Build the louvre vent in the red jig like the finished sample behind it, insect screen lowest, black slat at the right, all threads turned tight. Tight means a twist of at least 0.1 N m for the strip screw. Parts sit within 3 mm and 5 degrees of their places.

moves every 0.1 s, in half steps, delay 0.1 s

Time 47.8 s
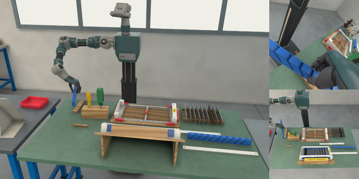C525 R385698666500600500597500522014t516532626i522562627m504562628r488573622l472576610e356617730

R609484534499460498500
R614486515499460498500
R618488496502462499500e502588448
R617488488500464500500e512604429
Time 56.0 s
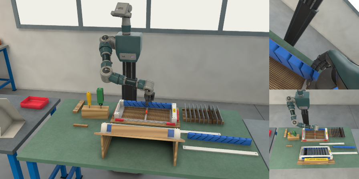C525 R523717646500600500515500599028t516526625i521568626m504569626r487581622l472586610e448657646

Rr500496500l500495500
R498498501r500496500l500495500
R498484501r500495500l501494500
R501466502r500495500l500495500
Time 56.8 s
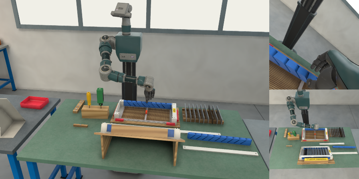C525 R523707646500600500515500599027t515526625i521568626m504568625r488570622l472574609e446652644

R499482503l500497500
hold
hold
hold
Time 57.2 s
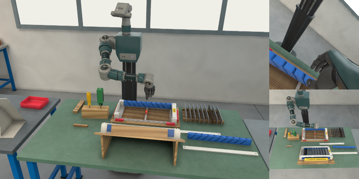C525 R522704646500600500515500599027t515526625i521568626m504568625r488568622l472571609e446651643

B500501500
B499504499
B498510497
B497516495
B496522493
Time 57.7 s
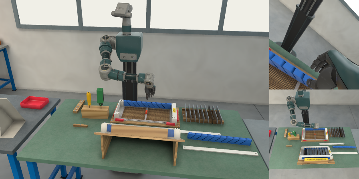C525 R525704646501600500516500599027t515526625i521568626m504568625r488568622l472571609e449651644

B495526492
B494531491
B493536490
B492541488
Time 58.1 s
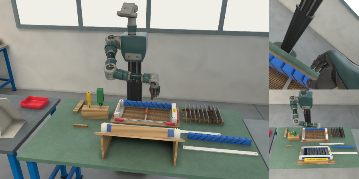C525 R535704645500600500518500598027t515526625i521568626m504568625r488568622l472571609e459651645

B491545486
B491549485
B490553484
B490557483
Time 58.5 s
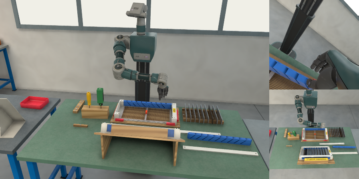C525 R552704644500600500522500598027t515526625i521568626m504568625r488568622l472571609e476651647

B489560482
B489562482
B488564481
B488566480
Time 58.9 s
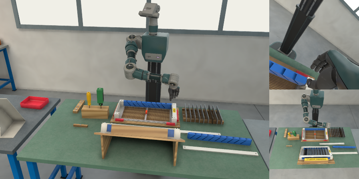C525 R573704641500600500527500596027t515526625i521568626m504568625r488568622l472571609e497651648

B488568479
B488569479
B488569479
B487569480
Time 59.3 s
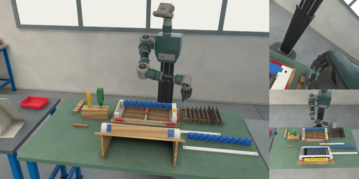C525 R596704636500600500533500594027t515526625i521568626m504568625r488568622l472571609e520651648

B487569480
B488568480
B488567480
B488566480
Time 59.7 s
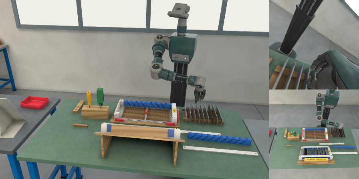C525 R619704631500600500538500592027t515526625i521568626m504568625r488568622l472571609e544651647

B488564481
B489561481
B489558483
B490555483
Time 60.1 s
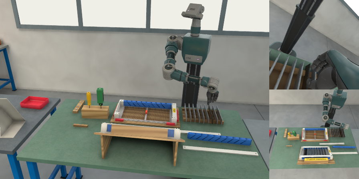C525 R640704624500600500543500590027t515526625i521568626m504568625r488568622l472571609e565651644

B491551485
R501498502 B491547486
B492543487
B493539488
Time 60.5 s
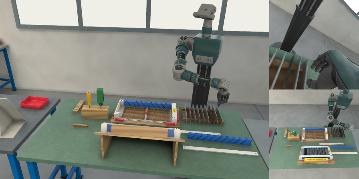C525 R655704618500600500547500588027t515526625i521568626m504568625r488568622l472571609e582651641

B494535489
B494530491
B495524493
B496518495
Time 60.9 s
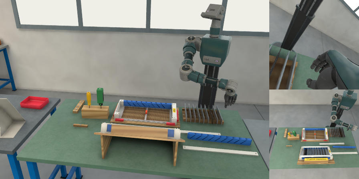C525 R666704614500600500549500587027t515526625i521568626m504568625r488568622l472571609e593651639

B497513496
B498508497
hold
hold
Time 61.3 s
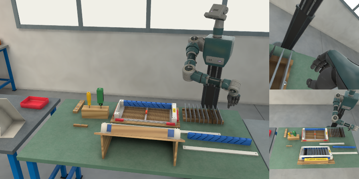C525 R668704613500600500550500587027t515526625i521568626m504568625r488568622l472571609e596651639

hold
R497498493500512500500t500497500i500502500m500502500r500503500l500502500
R496498482500524500500t500495500i500505500m500505500r500505500l500505500
R492498473500532500500
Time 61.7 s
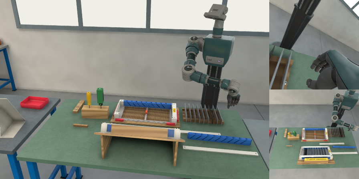C525 R667703611500600500557500582031t515524625i521570626m504570625r488571622l472573609e594651639

R489496472500538500500
R488496468500540500500
R491496469498542501500
R490496467498542501500
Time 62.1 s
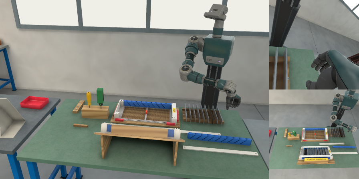C525 R665703605500600500577500564037t515521625i521573626m504573625r488573622l472575609e590652641

R491496469500540500500e478496508
R491496469500540500500
R490496467500540500500
R490496467498540501500
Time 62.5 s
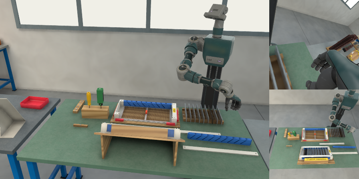C525 R663702598500600501592500539037t515521625i521573626m504573625r488573622l472575609e586652643

R490496467498540501500
R493496469497542499500
R491496469499542498500
R491496469500540500500
